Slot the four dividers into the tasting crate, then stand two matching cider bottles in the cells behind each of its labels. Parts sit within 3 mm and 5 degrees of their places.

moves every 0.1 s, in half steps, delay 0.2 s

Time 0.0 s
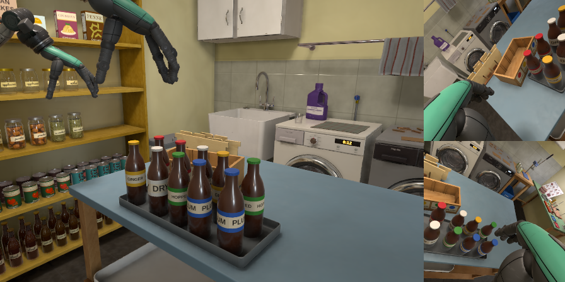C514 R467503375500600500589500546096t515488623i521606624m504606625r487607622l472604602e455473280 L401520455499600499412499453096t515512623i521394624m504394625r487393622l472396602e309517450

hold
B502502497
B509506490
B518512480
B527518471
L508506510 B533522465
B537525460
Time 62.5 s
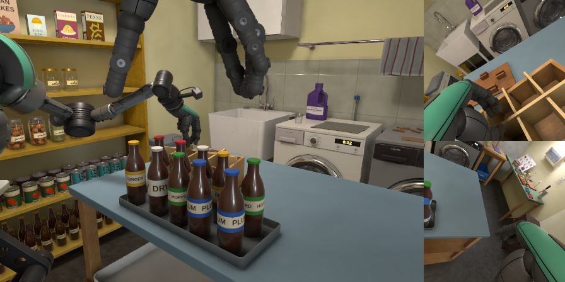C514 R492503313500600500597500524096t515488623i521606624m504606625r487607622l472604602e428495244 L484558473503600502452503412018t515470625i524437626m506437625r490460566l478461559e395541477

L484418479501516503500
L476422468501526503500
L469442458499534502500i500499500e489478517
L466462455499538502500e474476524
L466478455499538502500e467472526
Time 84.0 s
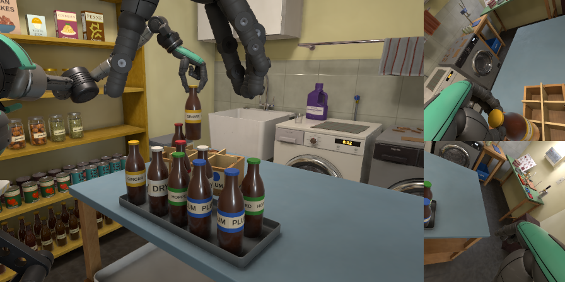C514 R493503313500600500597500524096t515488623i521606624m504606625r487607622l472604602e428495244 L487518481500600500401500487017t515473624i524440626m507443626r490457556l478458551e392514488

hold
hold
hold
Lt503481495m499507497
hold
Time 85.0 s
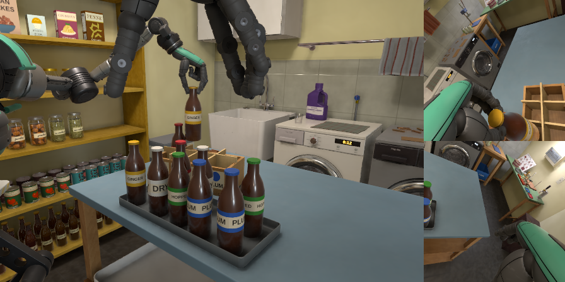C514 R493503313500600500597500524096t515488623i521606624m504606625r487607622l472604602e428495244 L487519481500600500401500487016t515473624i524440626m506443626r490457556l478458551e392515488

L504514501
L503514499
L503514499
L503516499
L500524500
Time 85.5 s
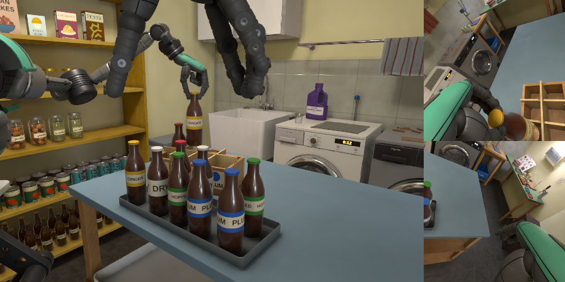C514 R493503313500600500597500524096t515488623i521606624m504606625r487607622l472604602e428495244 L488523481500600500401500487017t515473624i524440626m506443626r490457556l478458551e391516488

L498534499
L498552499
L498570499
L496576499
L496568499
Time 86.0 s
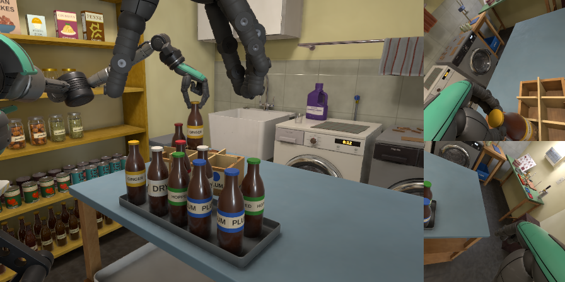C514 R492503313500600500597500524096t515488623i521606624m504606625r487607622l472604602e428495244 L488534481500600500401500487017t516473624i524440626m506443626r490457556l478458551e386519488

L498548499
L499528497
L499514497
L500508500
L500504500
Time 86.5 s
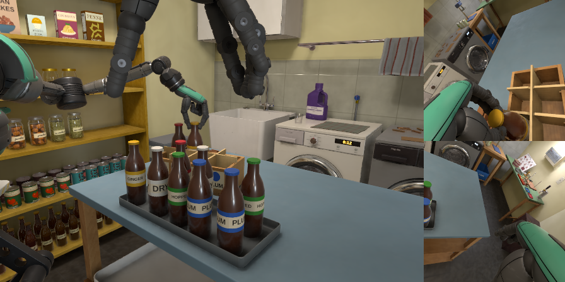C514 R493503313500600500597500524096t515488623i521606624m504606625r487607622l472604602e428495244 L488549481500600500401500487017t516473624i524440626m506443626r490457556l478458551e382521488

L500502500
hold
Lt501481494m500506497
hold
hold
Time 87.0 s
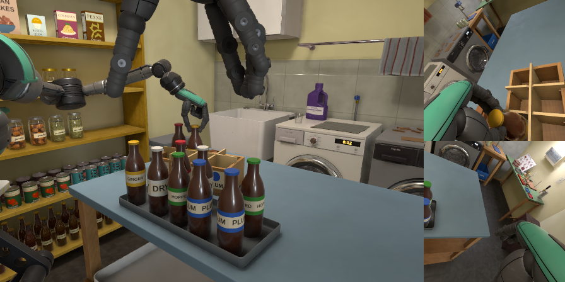C514 R492503313500600500597500524096t515488623i521606624m504606625r487607622l472604602e428495244 L488550481500600500401500487017t516473624i524440626m506443626r490457556l478458551e382522488

Lt497511500i500496500m500496500
Lt497513500i499496500m501496500
Lt498515500
L498502499t499511500i499496500m501496500
Lt500501500i500496500m500496500
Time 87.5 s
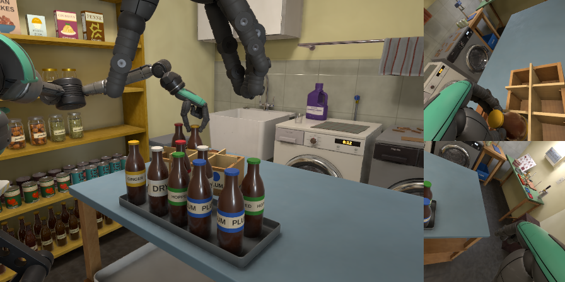C514 R492503313500600500597500524096t515488623i521606624m504606625r487607622l472604602e428495244 L488549481500600500401500487028t513482624i523437625m507440626r490457556l478458551e382521488

Lt500497500i501496500
Lt500495500i501495500m499496499
Li499495500m498496499
Lt500498500i498495500m498496500
Li498494500m498495500
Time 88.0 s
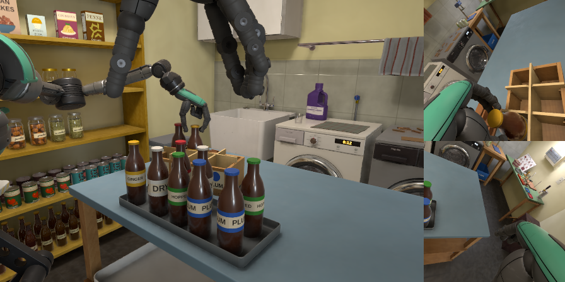C514 R492503313500600500597500524096t515488623i521606624m504606625r487607622l472604602e428495244 L488550481500600500401500487037t513484624i523431625m507434625r490457556l478458551e382522488

Lm499494501
Lm499495500
L499496497t502499500i502499500m502495500r500502507l501502506
L498482493
L498466482500502500500i502500500e506488502
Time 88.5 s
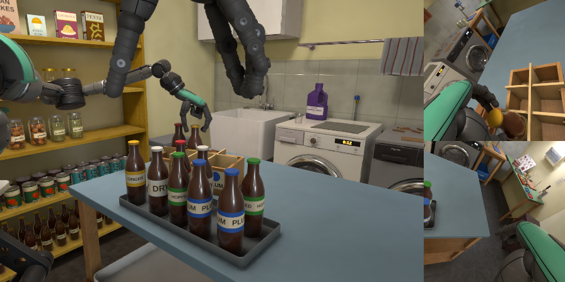C514 R492503313500600500597500524096t515488623i521606624m504606625r487607622l472604602e428495244 L488550481500600500401500487043t513483624i522424626m505426625r490458557l478458552e382522488

L496456454500506500500t501500500
L493456427500510500500r500500502l500500502
L491466405500512500500
L492476397500514500500r500500502
L490486394500514500500r500500502l500501501
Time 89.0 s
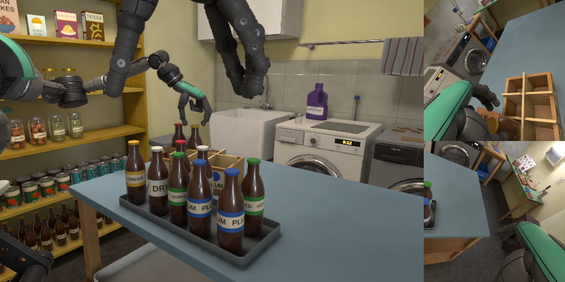C514 R492503313500600500597500524096t515488623i521606624m504606625r487607622l472604602e428495244 L487541470500600500400500492043t515482624i524424626m507424625r490459564l479460558e385520488

L490492394499514502500
L490498394499514502500r500501501
L492498395500514500500
L491500392500514500500
L491498392500514500500
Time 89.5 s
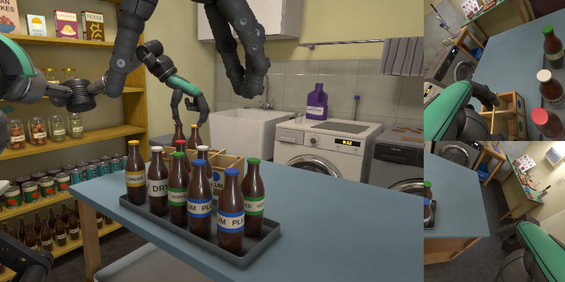C514 R492503313500600500597500524096t515488623i521606624m504606625r487607622l472604602e428495244 L484538442500600500400500504043t515482624i524424626m507424625r490460566l478461559e395524484

L491500392499514502500
L490500394497514501500e555508467
L491500403498514499500
L491500416500512500500
L494512442500508500500
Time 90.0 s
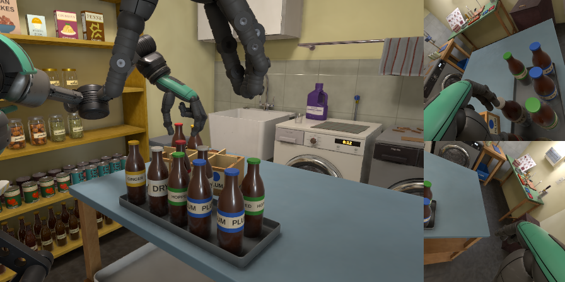C514 R492503313500600500597500524096t515488623i521606624m504606625r487607622l472604602e428495244 L482538414500600500401500516043t515482624i524424626m507424625r490460566l478461559e409527476

L498520471
L499518491
hold
L499500502
hold
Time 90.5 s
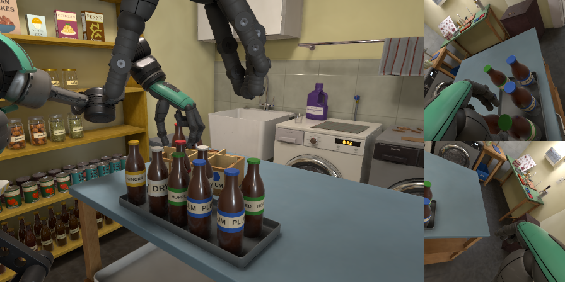C514 R492503313500600500597500524096t515488623i521606624m504606625r487607622l472604602e428495244 L481541404500600500402500521043t515482624i524424626m507424625r490460566l478461559e413529473

hold
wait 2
L501500503
hold
L500500500
hold
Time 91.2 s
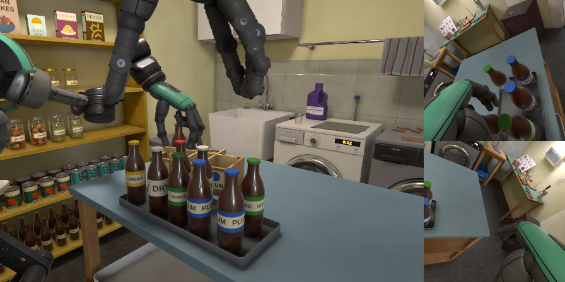C514 R492503313500600500597500524096t515488623i521606624m504606625r487607622l472604602e428495244 L481541404500600500402500521043t515482624i524424626m507424625r490460566l478461559e413529473

hold
L500510500
L503520499
L503530499
L502534501
L500534500
L500528500
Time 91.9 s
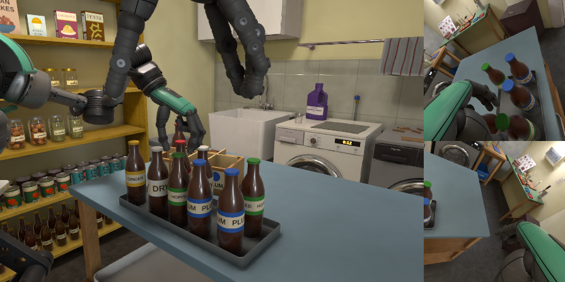C514 R492503313500600500597500524096t515488623i521606624m504606625r487607622l472604602e428495244 L482547404500600500402500521043t515482624i524424626m507424625r490460566l478461559e411532473

L500516500
hold
hold
hold
Lt500495500i500505500m500505500
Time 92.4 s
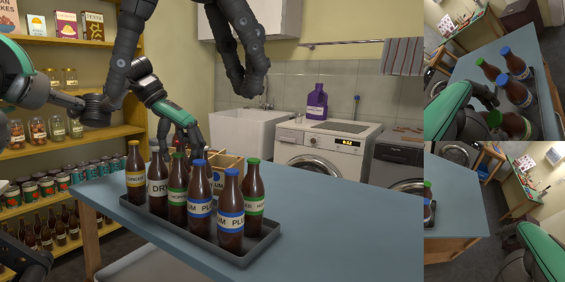C514 R492503313500600500597500524096t515488623i521606624m504606625r487607622l472604602e428495244 L482551404500600500402500521043t515482624i524424626m507424625r490460566l478461559e410533473

hold
Lt500495500i500505500
Lt500496500i500506500m500505500
Lt500496500i500506500m500505500
Lt500496500i500506500
Lt500496500i500506500m500505500
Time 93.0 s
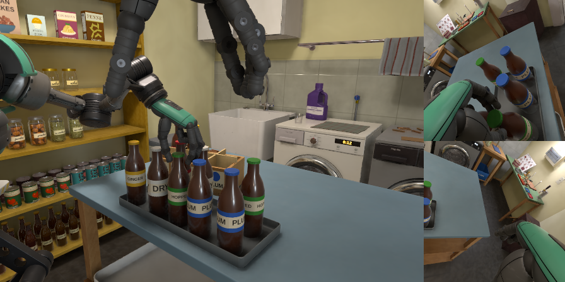C514 R492503313500600500597500524096t515488623i521606624m504606625r487607622l472604602e428495244 L482551404500600500402500521027t515475624i524434626m507433625r490460566l478461559e410533473

Lt500498500i500506500m500505500
Lt500501500i500506500m500505500
L500500500m500505500
Li500500499m500505500
Lm500505500
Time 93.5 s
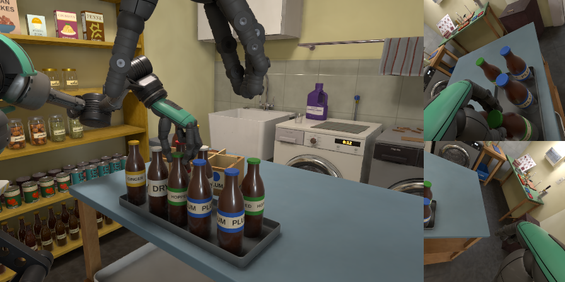C514 R492503313500600500597500524096t515488623i521606624m504606625r487607622l472604602e428495244 L482551404500600500402500521021t515476625i524440626m507439625r490460566l478461559e410533473

Lt501496499i500503499m500500499
Lt501489498i499507499m499503498r500500499
Lt501484496i499509498m499505497r500500497l501499497
hold
Lm500506498r500500497
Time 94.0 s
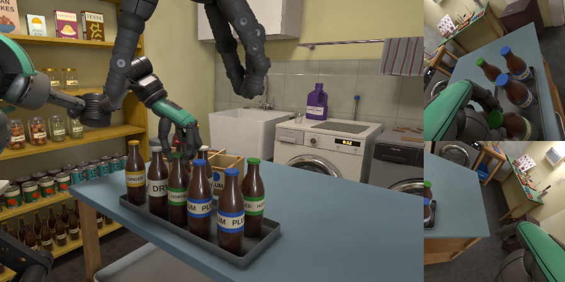C514 R492503313500600500597500524096t515488623i521606624m504606625r487607622l472604602e428495244 L482551404500600500402500521018t514474624i524441626m506440625r490460565l478461559e410533473

Lt502487497i498509498r500500497l501499498
Li498509497l501500498
Lr500500497l500500498
hold
L500490500t503486497r500499497l500500498
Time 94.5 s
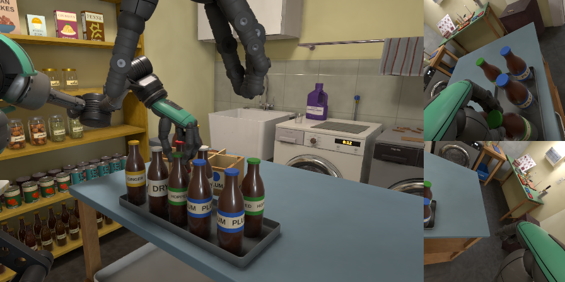C514 R492503313500600500597500524096t515488623i521606624m504606625r487607622l472604602e428495244 L482551404500600500402500521018t514474624i524441626m507441625r490460560l479460554e410533473

L498470499
L500440500t503485496r500499498l500499498
L498410499t503483496i498509497m499507497r500499498l500499498
L498388499t503481494i498510496m499508496
L498380499t503480494i498511496r500499499l500499499
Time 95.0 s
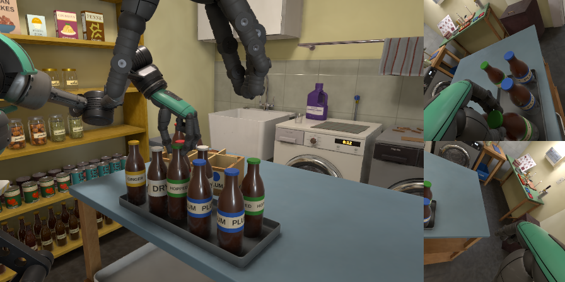C514 R493503313500600500597500524096t515488623i521606624m504606625r487607622l472604602e428495244 L482541404500600500402500521018t514474624i524441626m506441625r490459557l478459552e413530472

L499382502r500498499
L502386507t503481495e536434488
L507392522500498500500e518420504
L511402545500494500500e502426511
L518424571500488500500e490452515
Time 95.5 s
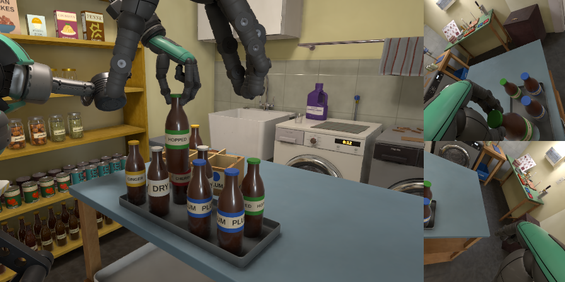C514 R493503313500600500597500524096t515488623i521606624m504606625r487607622l472604602e428496244 L483512406500600500402500521017t514473624i525441626m506441625r490457556l478458551e423514470

L523452592500486500500e480478520
L529476605500484500500e471492527
L530490607500484500500e469498527
L530496607500484500500i497512496e469500525
L529496605501484498500
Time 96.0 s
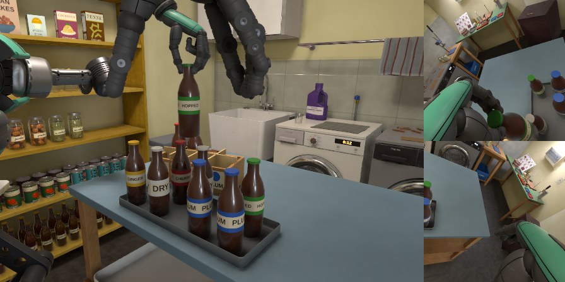C514 R493503313500600500597500524096t515488623i521606624m504606625r487607622l472604602e428496244 L490501432499600500400500507017t514473624i525441626m506441625r490457556l478458551e417507475

L529498605501484498500
L529496605501486498500
L527498600502486501500
L525502588502486501500
L521514574501488498500
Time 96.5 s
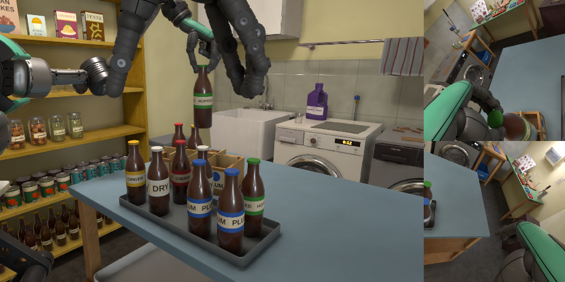C514 R492503313500600500597500524096t515488623i521606624m504606625r487607622l472604602e428496244 L497501457500600500400500495017t514473624i524441626m506441625r490457556l478458551e412506479

L517526562501490498500
L512540547
L509554533502496501500i497513495m500507497
L505556521502496501500
L501548509
